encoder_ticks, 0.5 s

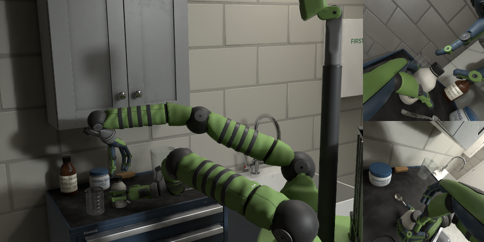R joints -13 62 11 39 -59 109 123, 759 -188 152, -1 0 -100, -25 -97 0, 61, tips 16 3 145, 23 79 144, 6 80 144. L joints -26 82 25 71 47 -86 26, 776 -211 48, 91 -33 -23, -34 -94 0, 49, tips 16 -12 148, 24 -75 143, 7 -78 144. Torso joints 521. Camera 44 1254 664, 29 -94 -20, -96 -29 -3
1901,2754,2176,2495,1372,3284,3447,61,16,3,145,23,79,144,6,80,144,1749,2980,2329,2854,2580,1072,2343,49,16,-12,148,24,-75,143,7,-78,144,521

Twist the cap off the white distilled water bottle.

1906,2757,2175,2510,1375,3270,3459,52,15,8,146,23,74,144,6,75,144,1750,2984,2328,2854,2580,1075,2347,33,17,-37,148,21,-52,137,6,-64,140,520
